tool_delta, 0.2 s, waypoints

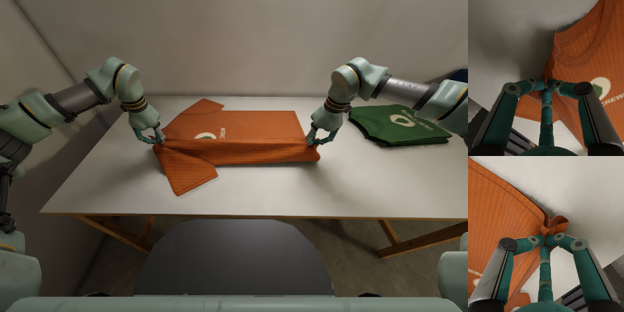R 299 409 440, 0 100 9, -1 9 -100, 3, tips 0 -11 144, 7 3 143, -9 3 143. L -290 408 444, 0 100 9, 1 -9 100, 3, tips 0 11 144, 8 -4 143, -9 -3 143. Base. Head 0 48. Camera 1303, 0 75 67, 100 0 0

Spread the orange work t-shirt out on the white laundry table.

R500488483503501500506t500517490i479489485m523488484 L500511483497500500505t500483490i478512484m521510486 B500500500 E500500
